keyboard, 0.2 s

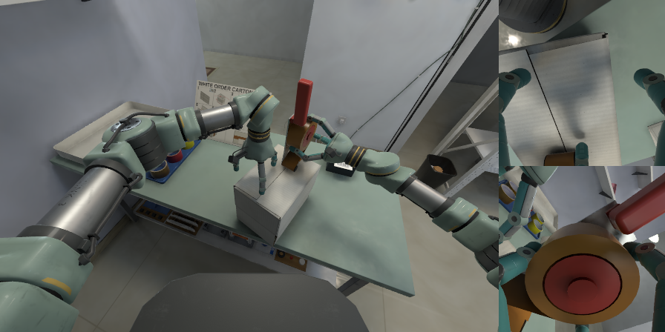R 170 384 512, -77 -1 63, 54 -53 65, 99, tips 0 -57 146, 50 30 147, -50 29 147. L 25 480 429, 0 100 -1, -94 1 34, 129, tips 0 73 147, 62 -35 147, -63 -37 146. Base. Head 0 46. Camera 711, 0 72 69, 100 0 0

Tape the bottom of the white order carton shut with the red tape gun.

R> x15 L> a6 f3 w11 k1 e7 l3 x1
